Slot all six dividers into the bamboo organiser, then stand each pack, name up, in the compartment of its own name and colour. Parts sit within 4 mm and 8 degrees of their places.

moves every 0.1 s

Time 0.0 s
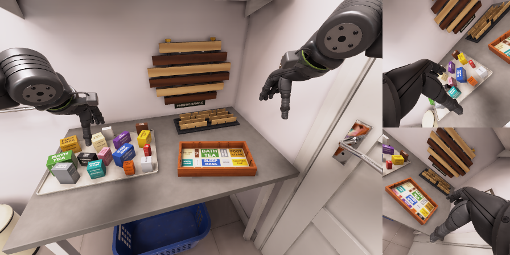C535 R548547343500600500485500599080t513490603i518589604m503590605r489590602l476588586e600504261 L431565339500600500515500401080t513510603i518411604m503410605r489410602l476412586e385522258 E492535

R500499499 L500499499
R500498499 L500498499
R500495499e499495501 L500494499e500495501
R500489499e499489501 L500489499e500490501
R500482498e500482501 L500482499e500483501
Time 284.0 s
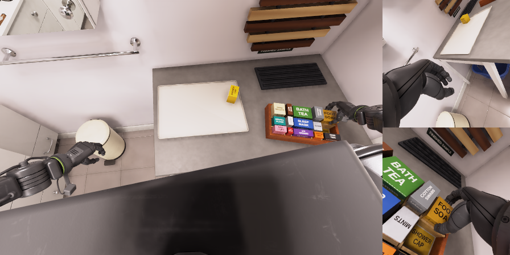C566 R651663337501600501513499599052t513507604i519572605m505571605r492536547l481535542e618572267 L414646286504599509456510411012t513474605i520448605m506449605r491466556l482467550e369554217 E488566

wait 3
Rt500507500i500497500m500496500
R500498499t501500500i500500501m500499500
R500497499t500499500i500501500m500501500
R500495499t500499500i500501500m500502500
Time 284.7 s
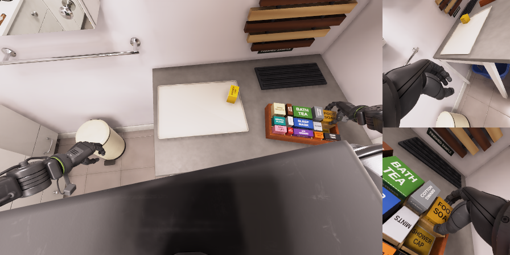C566 R651663337501600501513499599055t513505604i519573605m505573606r492536547l481535542e618572267 L414646286504599509456510411012t513474605i520448605m506449605r491466556l482467550e369554217 E488566

R500490499t500498500i500502500m500502500e503493495
R499483499t500497500i500503500m500503500e506486493
R496472500t500492500i500508500m500508500r500500502l500499503e510472493
R490464502499500500500t500492500i500508500m500508500r500499503e512458497
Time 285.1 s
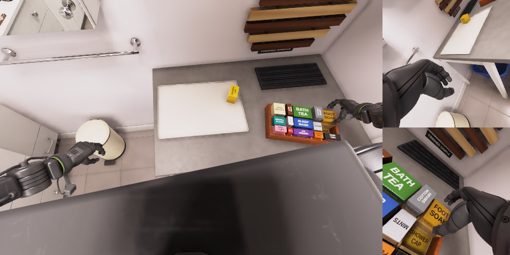C566 R651657337501600501513499599067t513499604i520579606m505579606r492535548l481534544e619568265 L414646286504599509456510411012t513474605i520448605m506449605r491466556l482467550e369555217 E488566

R476468508497501500500r500498506l501498505e509454508
R463478512495501501500t500498500r500499505l500500503
R457488514493501502500r500500503l500500503
R457493514492502502500r500500502
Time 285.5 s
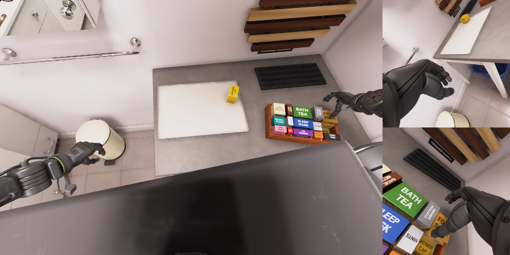C566 R641651340500600495514505599074t513496604i520583606m505582606r492534553l481534548e622555268 L414646286504599509456510411012t513474605i520448605m506449605r491466556l482467550e369555217 E488566

R459496514491502502500r500500502l501499502
R459498515491503502500
R450499518489503502500
R439499522487503502500
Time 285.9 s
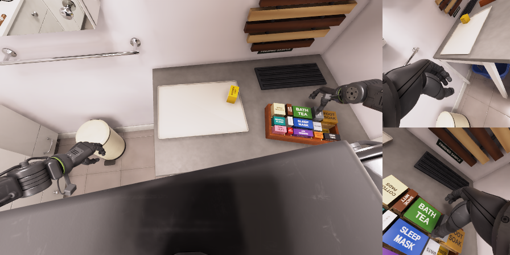C566 R626651345497599484516516597074t513496604i520583606m505582606r492534555l482533550e621557270 L414646286504599509456510411012t513474605i520448605m506449605r491466556l482467550e369555217 E488566

R429498526487504502500
R425498528489504501500
R422498528493504501500
R422498527497503500500
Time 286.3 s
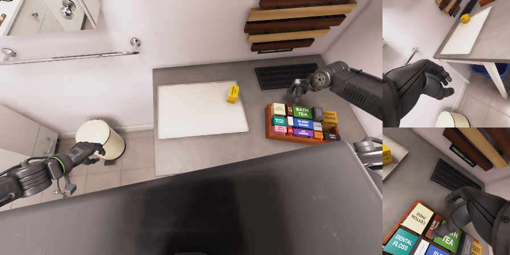C566 R603651353495596473520528594074t513496604i520583606m505582606r492534555l482533550e616570275 L414646286504599509456510411012t513474605i520448605m506449605r491466556l482467550e369555217 E488566

R421498525503503500500
R421498524508503499500
R420498524512503498500
R421499524515503497500
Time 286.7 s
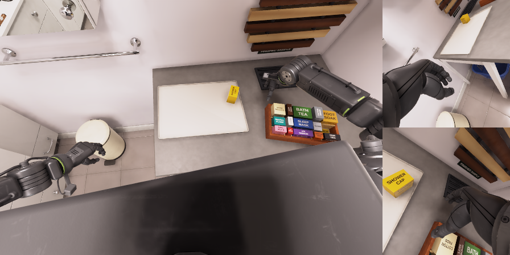C566 R578650361496598480523520595074t513496604i520583606m505582606r492534555l482533550e608581281 L414646286504599509456510411012t513474605i520448605m506449605r491466556l482467550e369555217 E488566

R422501523517503496500
R425504522517503496500
R435513519514503497500e457533517
R447522515510503498500
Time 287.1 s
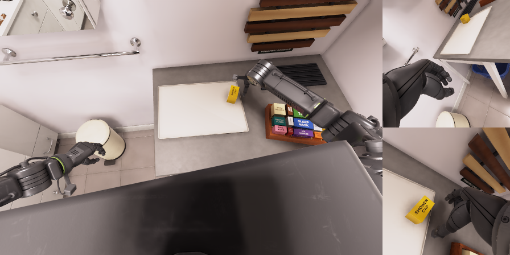C566 R556653369499600496527504596074t513496604i520583606m505582606r492534555l482533550e596593286 L414646286504599509456510411012t513474605i520448605m506449605r491466556l482467550e369555217 E488566

R464525510
R479522505
R491514502
hold
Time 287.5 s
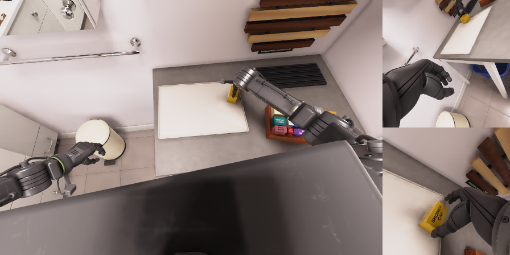C566 R549659371500600500529500596074t513496604i520583606m505582606r492534555l482533550e587599289 L414646286504599509456510411012t513474605i520448605m506449605r491466556l482467550e369555217 E488566

hold
R501501499
hold
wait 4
R502500499
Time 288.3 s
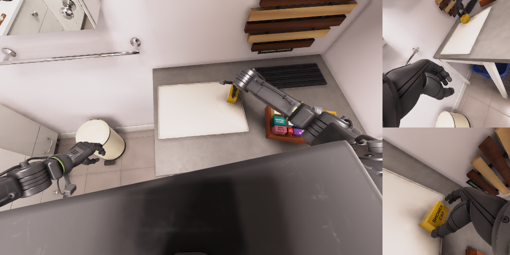C566 R549660371500600500529500596074t513496604i520583606m505582606r492534555l482533550e587599289 L414646286504599509456510411012t513474605i520448605m506449605r491466556l482467550e369555217 E488566

hold
R502500500
hold
hold
R501499499
